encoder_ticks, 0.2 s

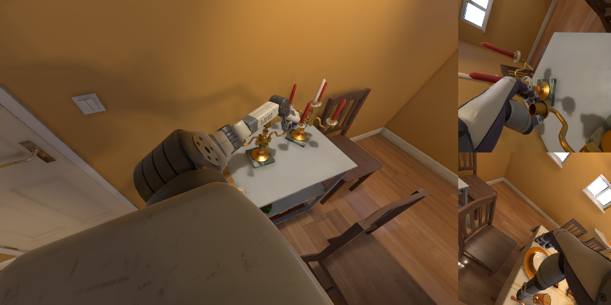R joints 56 77 -29 120 -105 86 -146, 487 -364 1315, 1 1 -100, 100 3 1, 96, tips 15 -12 123, 21 106 124, 4 106 125, -13 107 122, -28 104 102. L joints 33 40 -4 56 45 -52 -47, 648 575 1001, 12 34 -93, -95 31 -1, 20, tips 14 -28 124, 23 -64 126, 5 -63 125, -10 -43 56, -22 -42 51. Torso joints 894. Base. Head 66 50. Camera 81 71 1601, 26 59 -77, 92 -40 0
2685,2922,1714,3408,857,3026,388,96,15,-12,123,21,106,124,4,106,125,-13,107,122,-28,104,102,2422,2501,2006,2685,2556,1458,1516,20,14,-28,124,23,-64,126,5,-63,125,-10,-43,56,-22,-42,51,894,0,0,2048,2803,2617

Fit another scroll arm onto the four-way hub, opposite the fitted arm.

2684,2924,1714,3409,857,3025,388,96,15,-12,123,21,106,124,4,106,125,-13,107,122,-28,104,102,2423,2502,2005,2685,2555,1455,1517,6,14,-34,122,23,-60,125,5,-60,124,-10,-43,56,-21,-42,51,894,0,0,2048,2803,2617
